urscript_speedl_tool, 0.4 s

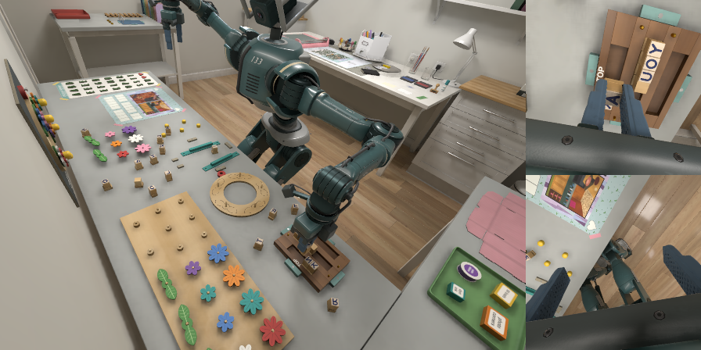R -344 316 1160, 0 100 1, 9 -1 100, 110. L 175 517 336, 0 100 -1, 77 1 64, 17. Base. Camera 598, 9 66 74, 99 -13 0

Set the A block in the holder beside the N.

speedl(in_tool([0.000, 0.000, 0.000, 0.00, 0.00, 0.00]), a=5) # right
rq_move(0) # right
speedl(in_tool([-0.002, -0.001, 0.064, 0.00, 0.00, 0.00]), a=5) # left
rq_move(232) # left
set_base([0.000, 0.000, 0.000])
